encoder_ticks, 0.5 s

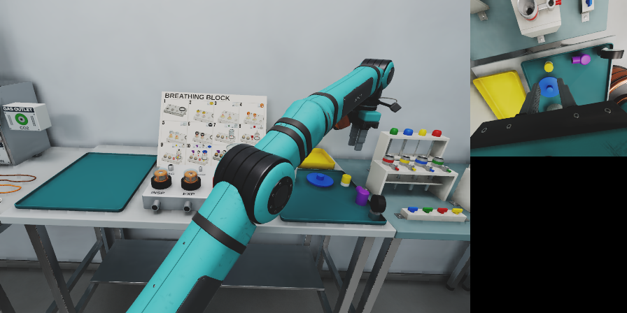R joints 62 43 34 0 103 -136, 510 -858 160, 0 0 -100, -96 28 0, 34. Camera -76 -241 436, 86 -29 -41, -30 -95 4
2758,2540,2430,2048,3218,500,34

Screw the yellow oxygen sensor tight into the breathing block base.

2758,2501,2613,2047,3073,500,34
